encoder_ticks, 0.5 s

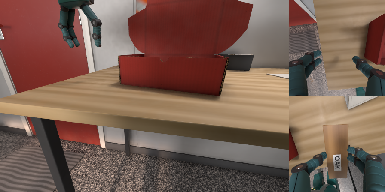R joints 110 101 -57 118 -71 99 -25, 435 -335 128, 0 -1 -100, -31 -95 1, 49, tips 0 -33 145, 12 33 147, -12 33 147. L joints 110 75 -53 99 -89 98 -54, 572 247 118, 16 -3 -99, -26 -97 -1, 80, tips 0 49 145, 12 -48 147, -12 -48 147. Torso joints 292. Base. Camera 178 11 94, 93 11 -35, 12 -99 0
3300,3200,1396,3392,1242,3171,1762,49,0,-33,145,12,33,147,-12,33,147,3299,2904,1440,3179,1040,3168,1428,80,0,49,145,12,-48,147,-12,-48,147,292,0,0,2048

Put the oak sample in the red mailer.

3370,2928,1393,3333,1196,3222,1571,34,0,-5,136,12,11,141,-12,11,141,3299,2904,1440,3179,1040,3168,1428,80,0,49,146,12,-48,147,-12,-48,147,292,0,0,2048
